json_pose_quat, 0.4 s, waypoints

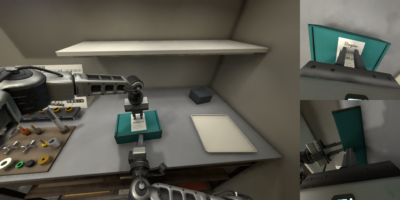R 393 -7 856, 98 -8 -20, -20 0 -98, 0. L 504 1 883, 8 0 -100, 0 -100 0, 24. Base. Head -8 38. Camera 125 -12 1292, 78 -11 -62, -14 -99 0
{"right": {"position": [0.393, -0.007, 0.856], "rotation": [0.424, -0.531, 0.566, -0.467], "gripper": 0.000}, "left": {"position": [0.504, 0.001, 0.883], "rotation": [0.002, 0.999, 0.002, 0.038], "gripper": 0.024}, "base": [0.000, 0.000, 0.000], "head": [-0.140, 0.664]}

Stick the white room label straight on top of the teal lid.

{"right": {"position": [0.395, -0.007, 0.856]}, "left": {"position": [0.459, 0.002, 0.879], "rotation": [0.002, 0.999, 0.003, 0.034]}}
